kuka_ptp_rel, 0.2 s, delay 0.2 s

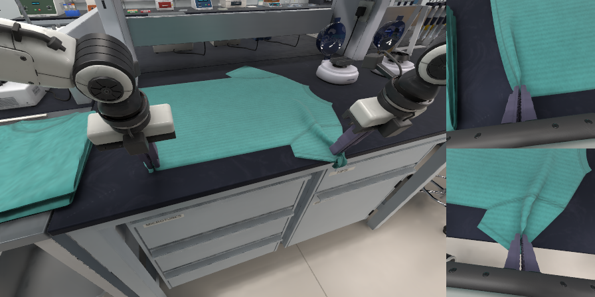R joints 127 63 -122 108 96 -69 28, 509 -314 868, 33 8 -94, 24 -97 0, 4. L joints 130 29 -123 112 97 -67 89, 484 146 868, 34 8 -94, 24 -97 0, 4. Torso joints 215. Base. Head -3 41. Camera 154 -4 1192, 75 -4 -66, -5 -100 0

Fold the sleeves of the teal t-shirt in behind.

R: PTP_REL {A1 0.13, A2 -0.11, A3 0.14, A4 0.34, A5 0.00, A6 -0.16, A7 0.45}
R: GRIP(4.2)
L: PTP_REL {A1 -0.01, A2 -0.23, A3 0.07, A4 -0.01, A5 -0.08, A6 0.00, A7 0.29}
L: GRIP(3.7)
